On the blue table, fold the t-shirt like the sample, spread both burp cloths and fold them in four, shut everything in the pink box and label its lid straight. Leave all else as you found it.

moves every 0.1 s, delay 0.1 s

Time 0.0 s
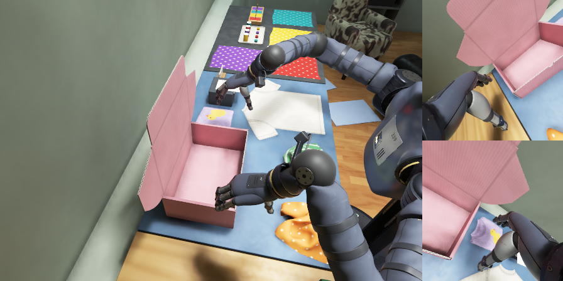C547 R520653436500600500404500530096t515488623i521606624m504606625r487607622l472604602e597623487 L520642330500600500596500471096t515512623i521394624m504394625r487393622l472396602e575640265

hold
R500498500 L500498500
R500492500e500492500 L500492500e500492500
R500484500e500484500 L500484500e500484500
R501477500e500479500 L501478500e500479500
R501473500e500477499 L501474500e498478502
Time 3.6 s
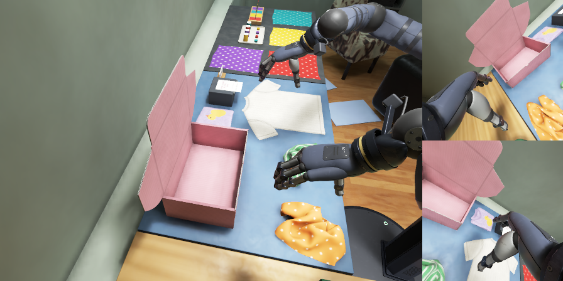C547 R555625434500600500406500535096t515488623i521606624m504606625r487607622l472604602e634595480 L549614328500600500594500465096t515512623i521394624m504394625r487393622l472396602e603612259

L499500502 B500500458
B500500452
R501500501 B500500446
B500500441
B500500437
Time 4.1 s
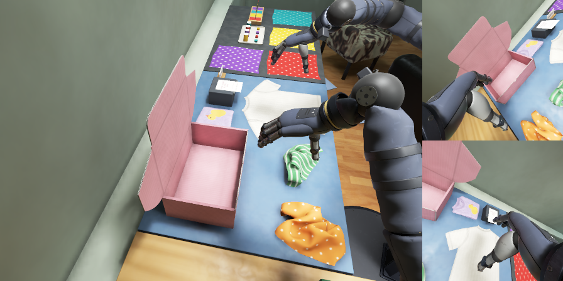C547 R569625458500600500414500551096t515488623i521606624m504606625r487607622l472604602e654595488 L544614355500600500586500449096t515512623i521394624m504394625r487393622l472396602e585612276

L501500501 B500500432
B500500428
R501500501 B500500425
B500500422
B500500419
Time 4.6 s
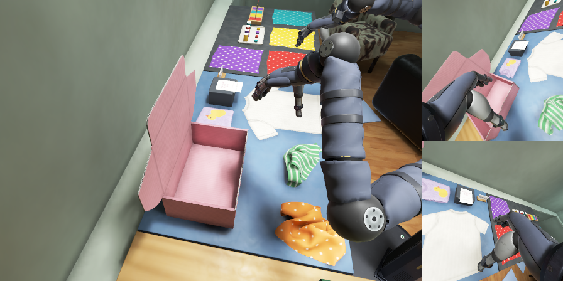C547 R598625487500600500431500572096t515488623i521606624m504606625r487607622l472604602e687595495 L546614395500600500569500428096t515512623i521394624m504394625r487393622l472396602e565612308

B500500417
B500500416
B500500416
R501499499 B500500416
B500500416
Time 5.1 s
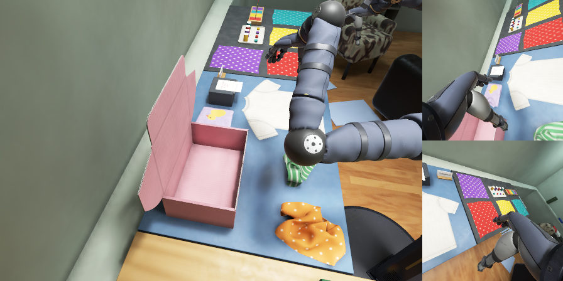C547 R640625511500600500457500590096t515488623i521606624m504606625r487607622l472604602e726595491 L562614439500600500544500410096t515512623i521394624m504394625r487393622l472396602e553612350

B500500416
B500500418
B500500420
B500500423
B500500426
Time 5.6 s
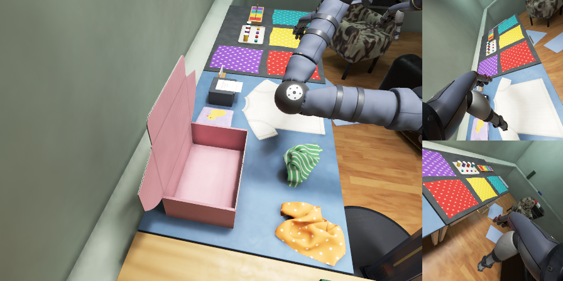C547 R686625521500600500486500599096t515488623i521606624m504606625r487607622l472604602e762595474 L590614476500600500514500401096t515512623i521394624m504394625r487393622l472396602e554612394

B500500430
B500500434
R499500500 B500500439
B500500444
B500500449
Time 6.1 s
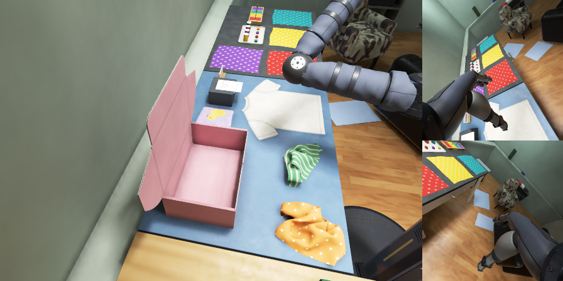C547 R725625517500600500511500599096t515488623i521606624m504606625r487607622l472604602e787595453 L621614498500600500489500401096t515512623i521394624m504394625r487393622l472396602e566612429

B500500455
B500500461
L499500500 B500500468
B500500474
R499500500 B500500481
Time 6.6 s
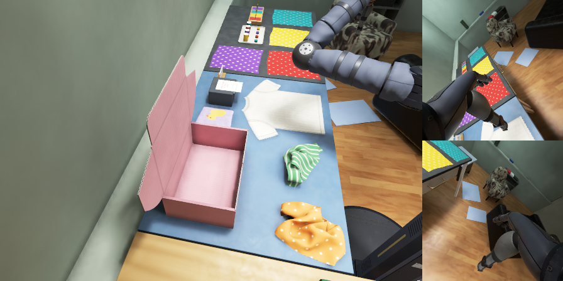C547 R747625511500600500526500596096t515488623i521606624m504606625r487607622l472604602e800595437 L641614508500600500474500403096t515512623i521394624m504394625r487393622l472396602e577612449

L499500499 B500500487
R498499500 L498500499
B504500499
B514500501
B525500501
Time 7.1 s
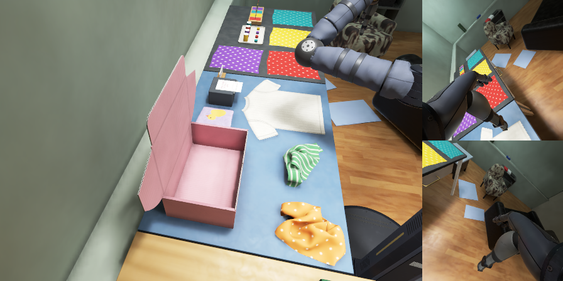C547 R751625510500600500530500596096t515488623i521606624m504606625r487607622l472604602e803595433 L645614510500600500471500404096t515512623i521394624m504394625r487393622l472396602e581612454

B536500500
B545500500
B553500500
R500501501 B559500500
B563500500
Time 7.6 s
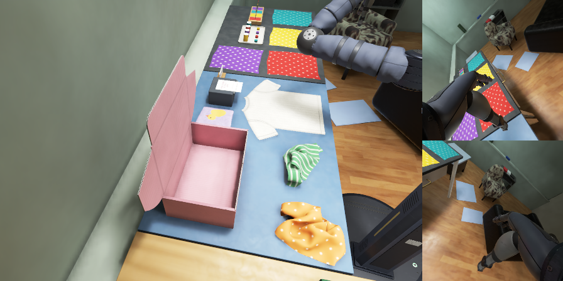C547 R758625532500600500529500596096t515488623i521606624m504606625r487607622l472604602e809595453 L652614532500600500471500404096t515512623i521394624m504394625r487393622l472396602e587612474

B566500501
L501500501 B566500501
B564500500
B560500500
B554500500
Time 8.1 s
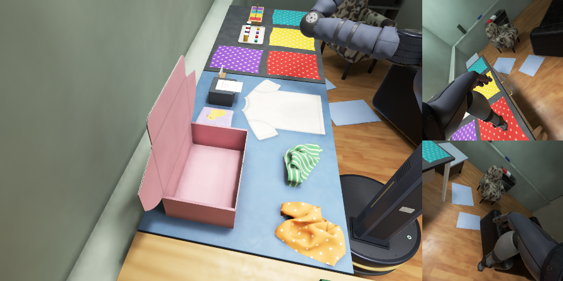C547 R768625567500600500529500596096t515488623i521606624m504606625r487607622l472604602e819595486 L663615566500600500471500404096t515512623i521394624m504394625r487393622l472396602e597612507

B546500500
B537500500
B526500500
B515500500
B505500501
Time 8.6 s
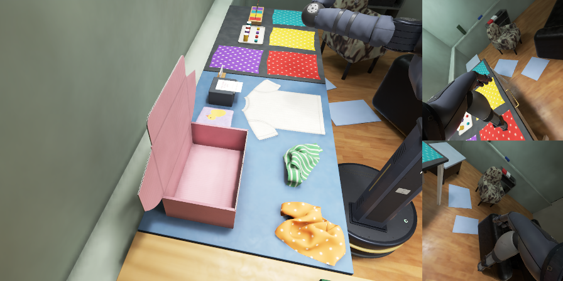C547 R774626587500600499529501596096t515488623i521606624m504606625r487607622l472604602e825595508 L669615586500600500471500404096t515512623i521394624m504394625r487393622l472396602e604612529

B500500505
B499500511
B500500518
B500500525
L499501501 B500500532
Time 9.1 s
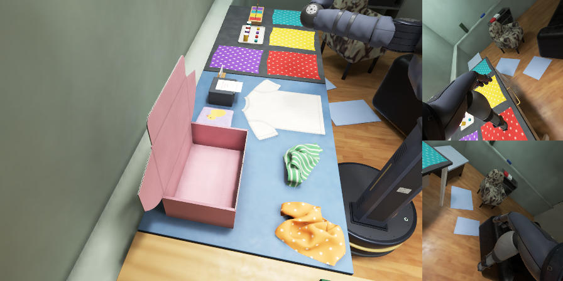C547 R769625589500600500526500597096t515488623i521606624m504606625r487607622l472604602e824595513 L663614584500600500475500403096t515512623i521394624m504394625r487393622l472396602e602612527

L498500499 B500500538
R499499499 B500500543
B500500549
R499500500 L500500500 B500500554
R499500500 B500500559
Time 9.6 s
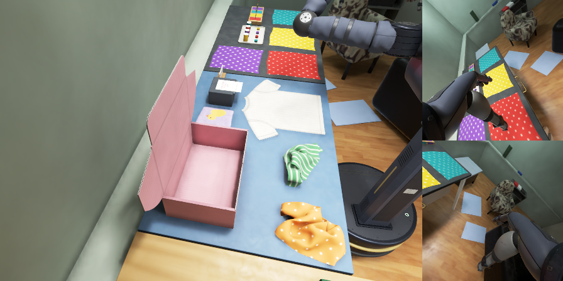C547 R745625595500600500510500600096t515488623i521606624m504606625r487607622l472604602e812595528 L641614574500600500491500400096t515512623i521394624m504394625r487393622l472396602e590612509

B500500564
B500500569
B500500572
R499500500 L499500499 B500500575
B500500578
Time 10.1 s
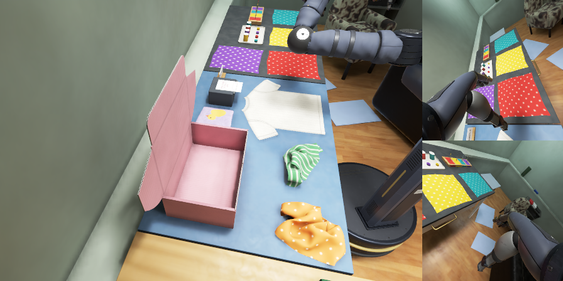C547 R706625597500600500484500599096t515488623i521606624m504606625r487607622l472604602e789595549 L611614550500600500516500401096t515512623i521394624m504394625r487393622l472396602e579612476

B500500581
R500499499 B500500582
B500500584
B500500585
B500500585
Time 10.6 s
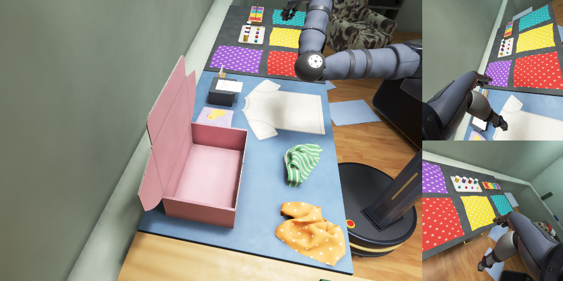C547 R659625587500600500455500589096t515488623i521606624m504606625r487607622l472604602e754595566 L584614513500600500545500411096t515512623i521394624m504394625r487393622l472396602e576612432

B500500585
B500500584
B500500583
L501499500 B500500581
B500500579
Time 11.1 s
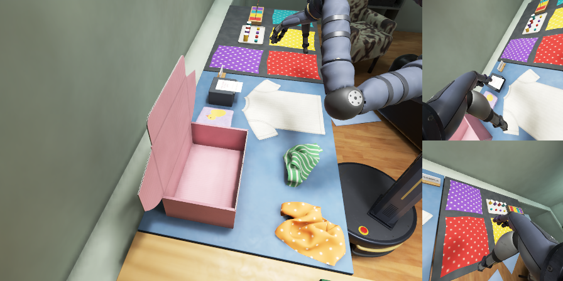C547 R618625562500600500429500571096t515488623i521606624m504606625r487607622l472604602e714595571 L569614468500600500571500430096t515512623i521394624m504394625r487393622l472396602e587612388

B500500575
B500500572
B500500568
B500500564
B500500559
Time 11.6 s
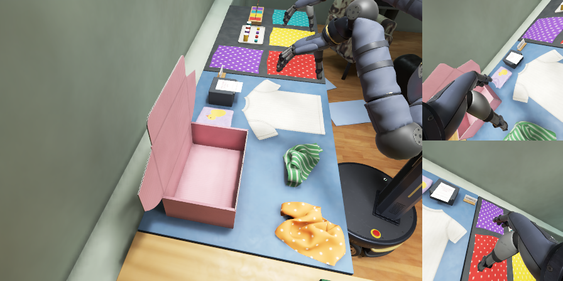C547 R590625530500600500413500549096t515488623i521606624m504606625r487607622l472604602e679595566 L569614427500600500588500452096t515512623i521394624m504394625r487393622l472396602e608612355

R501500501 B500500554
B500500549
B500500543
L500500501 B500500537
L500500502 B500500531
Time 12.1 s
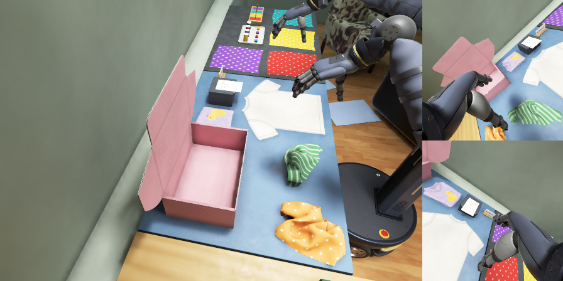C547 R576625505500600500405500531096t515488623i521606624m504606625r487607622l472604602e656595556 L575614399500600500595500469096t515512623i521394624m504394625r487393622l472396602e628612335

R501500501 B500500525
B500500518
R501500502 L500499501 B500500511
R500500502 B500500505
L500500501
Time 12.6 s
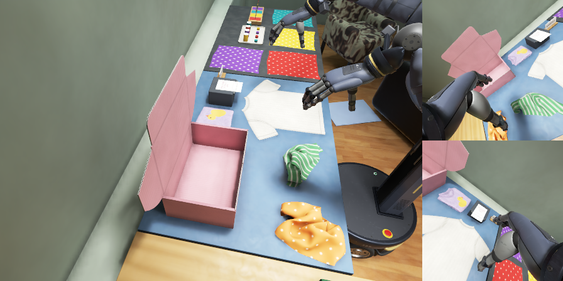C547 R573625495500600500403500524096t515488623i521606624m504606625r487607622l472604602e647595551 L579614389500600500597500476096t515512623i521394624m504394625r487393622l472396602e638612328

hold
hold
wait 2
R501502498499499500500
R502507493497498499500
R503512487494496498500
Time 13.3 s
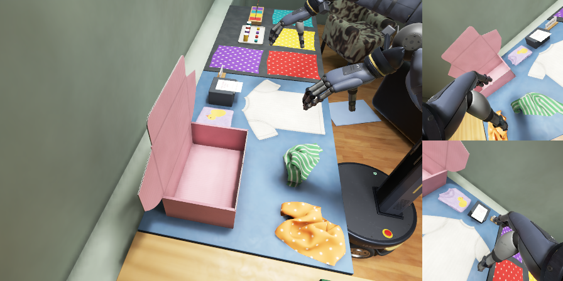C547 R573626494500600500403500524096t515488623i521606624m504606625r487607622l472604602e647595551 L579614389500600500597500476096t515512623i521394624m504394625r487393622l472396602e638612328

R505516481492494497500
R507519476490493496500e499511501
R510523471487491495500e499513501
R514524466484490494500e500520503
R518525461480490493500e499524501
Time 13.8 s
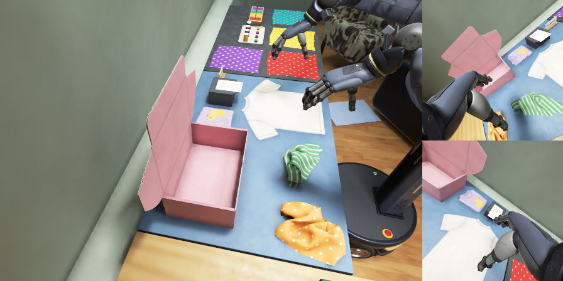C547 R576635483508598484401510511096t515488623i521606624m504606625r487607622l472604602e646601551 L579614389500600500597500476096t515512623i521394624m504394625r487393622l472396602e638612328

R522523457477490493500e500525501
R526521454475491492500e502530502
R529516452472492490500e504531503
R533510451469493489500e505533502
R534503453466495488500e507536501
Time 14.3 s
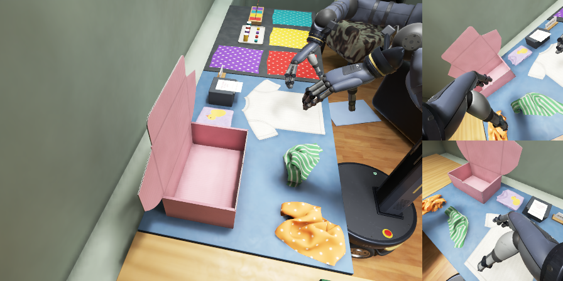C547 R590646457527580447404524486096t515488623i521606624m504606625r487607622l472604602e646616552 L578614389500600500597500476096t515512623i521394624m504394625r487393622l472396602e638612328

R534495457464497486500e510537502
R532488462462500484500e512539500
R527480469461504481500e514540499
R519474478460508477500e516538499
R508469489459511472500e517535499
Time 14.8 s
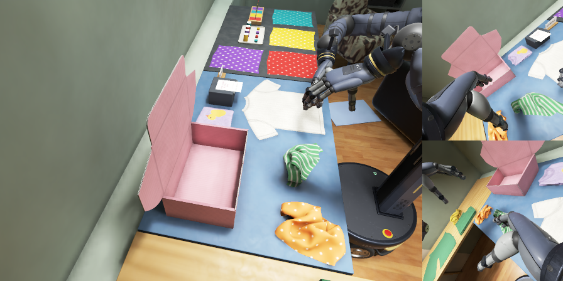C547 R607640434543521412412532464096t515488623i521606624m504606625r487607622l472604602e651635552 L579614389500600500597500476096t515512623i521394624m504394625r487393622l472396602e638612328

R495467500459514466500e516531497
R482469510461515459500e513525497
R472475516463514454500
R466483520466512452500
R463492521468509451500
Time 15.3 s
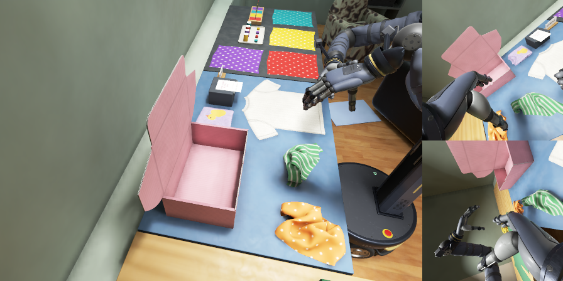C547 R601620435503438422432557453096t515488623i521606624m504606625r487607622l472604602e658649550 L579614389500600500597500476096t515512623i521394624m504394625r487393622l472396602e638612328

R463500520469507451500e497501495
R465507518470507451500
R469515515471506451500
R475521512472506452500
R482526509473506452500e492491497
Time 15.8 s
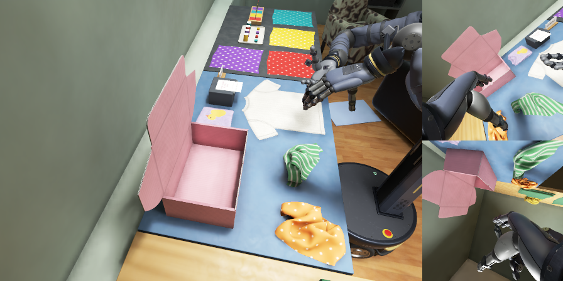C547 R579621447430437466483561422096t515488623i521606624m504606625r487607622l472604602e656649549 L579614389500600500597500476096t515512623i521394624m504394625r487393622l472396602e638612328

R489530506475507453500e492489498
R496532504477508454500e492490497
R504533501479508455500e492491497
R511532499481508457500e493491498
R516531498484509458500e493491497
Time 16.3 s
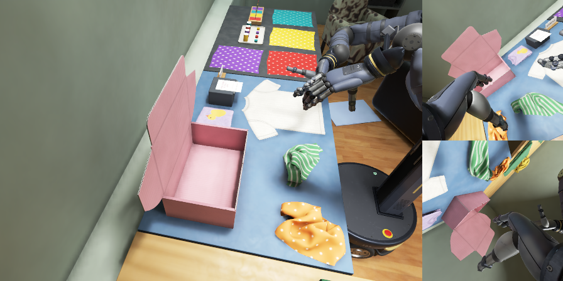C547 R573641451401509493508521403096t515488623i521606624m504606625r487607622l472604602e652644547 L579614389500600500597500476096t515512623i521394624m504394625r487393622l472396602e638612328

R521528497486509460500e493491496
R526524496488509462500e494492498
R529520496490509464500e495493498
R530517496492508467500e495492497
R530513496495508469500e495492498
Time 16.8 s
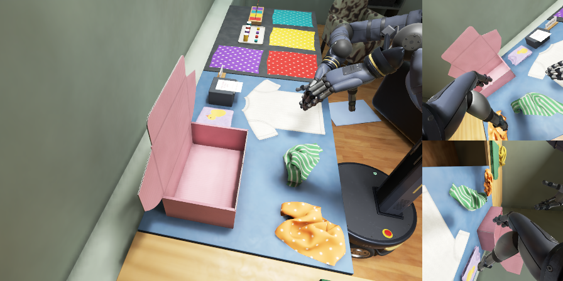C547 R586658450431573498495493400096t515488623i521606624m504606625r487607622l472604602e649640546 L579614389500600500597500476096t515512623i521394624m504394625r487393622l472396602e638612328

R530510497496507472500e495493497
R528506498497506475500e496494498
R526504499499506477500e496495497
R523502499500505480500e497495499
R520501500500504484500e498496499
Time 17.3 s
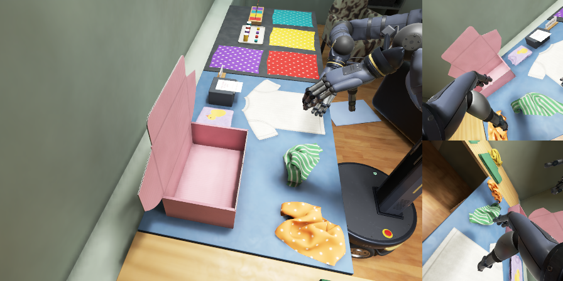C547 R604664448475597499478493403096t515488623i521606624m504606625r487607622l472604602e647637545 L579614389500600500597500476096t515512623i521394624m504394625r487393622l472396602e638612328

R517500500500503487500e498497499
R514500500500503489500e498498498
R510500500500502492500e499498499
R505499500500501496500
hold
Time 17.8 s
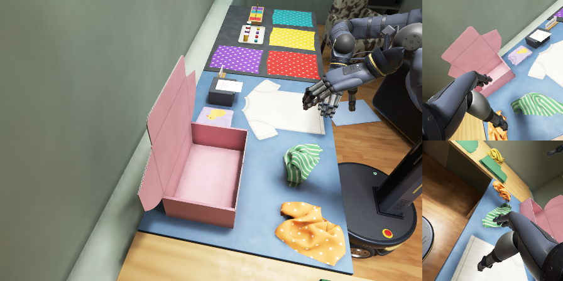C547 R613664448498600500472499404096t515488623i521606624m504606625r487607622l472604602e646635544 L578614389500600500597500476096t515512623i521394624m504394625r487393622l472396602e638612328

R501500500
hold
hold
R500501500t500502501i500498501m500498500r500498500l500498501 L494505515500507500500t500498501i500502501m500502500r500503500l500502501
R500502500t500510501i500490501m500489500r500489500l500492504 L488511530500513500500t500490501i500510501m500511500r500511500l500508504
R499503501500500499500t500511501i500489501m500488500r500488500l500492504 L485515536500516500500t500489501i500511501m500512500r500512500l500508504
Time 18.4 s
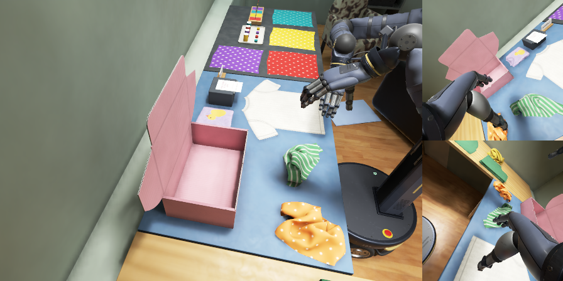C547 R614664448499600500471500404096t515489624i521604625m504605625r488605622l472603603e646635544 L577616393500600500595500469096t515511624i521396625m504395625r488395622l472397603e636613329

R499504501t500513500i500488500m500488500r500489500 L485516534500516500500t500487500i500512500m500512500r500512500
R500504500t500512500i500489500m500488500r500488500l501494503 L487517532500516500500t500488500i500511500m500512500r500512500l501506503
R501504499t500513500i500489500m500488500r500488500l501487503 L487518530500516501500t500487500i500512500m500512500r500512500l501513503
R500505499t500514500i500489500m500488500r500488500l500482502 L487520529501516501500t500487500i500511500m500512500r500512500
R500506500t500512500i500489500m500488500r500488500l500486501 L488521528501515500500t500495500i500501500m500501500r500505500
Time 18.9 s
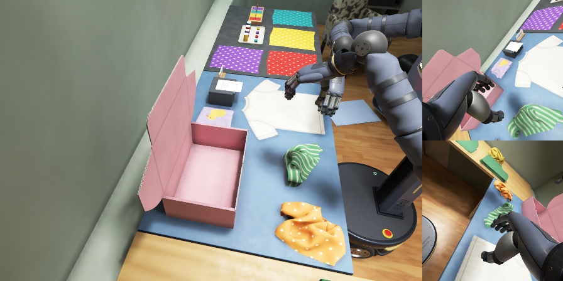C547 R614666448500600500471500404059t515510624i521584626m504584625r488584622l473586609e646636544 L569625411500600500582500442058t515490624i521417626m504416625r488416622l473413609e626618339

R500506500t500502500i500499500m500499500r500495500l500496500 L488522527500515500500t501484498i500507499m500503499r500504500l500505500
R500506500t501514498i500492499m500496499r500495500l500497500 L488523525500516500500t500497500i500504500m500504500r500503500
R500507500t500502500i500495500m500496500r500497500 L489524523500516500500t500494500i500505500m500504500l500503500
R500507499t500502500m500495500r500497500 L489525522500516501500t501483496i500511498m500508499
R500507499t500503500i500498500m500499500 L489526520501516501500t499503500i500501500m500502500
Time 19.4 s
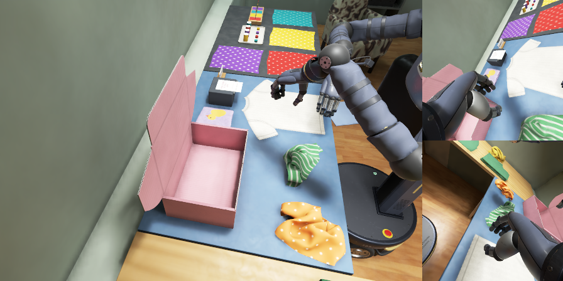C547 R614670448500600500471500404035t516523624i521573625m504574625r488574622l472576609e647638544 L562638425501600499561499421040t516478624i521424625m504422625r488423622l473420609e620625349

R500507500t501519496i500491498m500496499 L490527518501515500500t499508501i500497500
R500508500t500499500i501500500m500499500 L490528517500515500500i500494501m500498501
R500508500t499493501i500503500 L490528516500516501500
R500508499i500505501 L490528514500515500500
R500508499 L490529512500513500500
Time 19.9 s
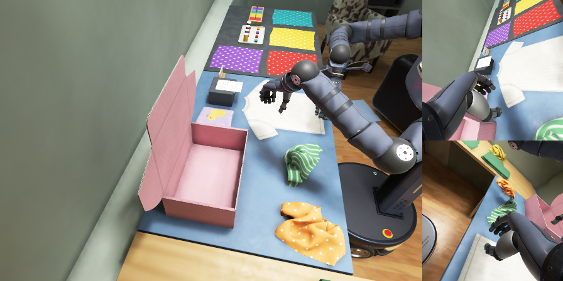C547 R614674448500600500471500404033t515524624i521571625m504572625r488573622l472575609e648640544 L557653434500600500535500406043t515482624i521424625m504424625r488423622l473421609e616631358

R501509499 L491531511500510501500
R501510500 L492534511500507501500
R500512500 L492536510500506500500
R499513500 L492538508500507500500e499510514
R500513499 L493540507500507500500
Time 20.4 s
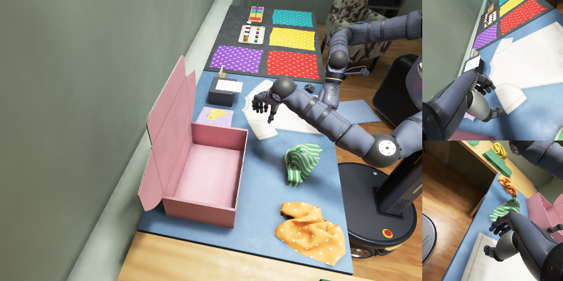C547 R614680447500600500471500404036t515522624i521572625m504572625r488573622l472575609e649643543 L552671440500600500519500402043t515482624i521424625m504424625r488423622l473421609e614638368

R501512499 L494538505500506500500
R501507499 L496524503500504501500
R500502500
hold
hold
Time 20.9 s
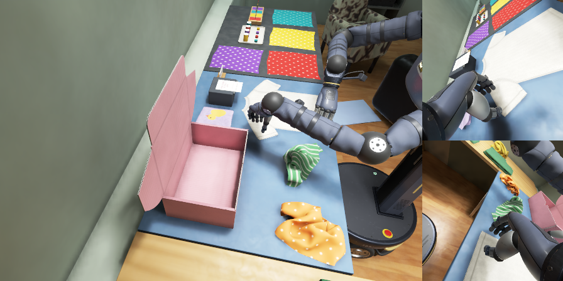C547 R614684447500600500471500404036t515522624i521572625m504572625r488573622l472575609e650645543 L549684442500600500511500401043t515482624i521424625m504424625r488423622l473421609e613642374

hold
hold
R500507500 L500507500
R500515499501500500500 L499515499
R500519499 L499518499501500499500
R499517499 L499516499
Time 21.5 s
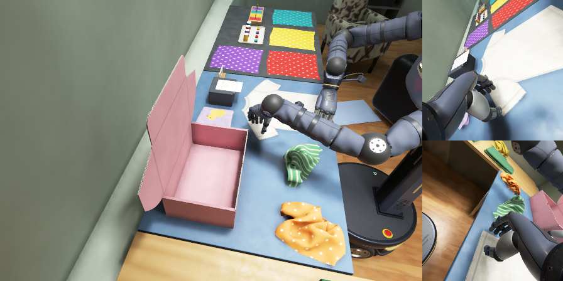C547 R614687447500600500471500404036t515522624i521572625m504572625r488573622l472575609e651647542 L549687442500600500511500401043t515482624i521424625m504424625r488423622l473421609e614643374

R500510499 L499510499
hold
R500500500
hold
L500500500
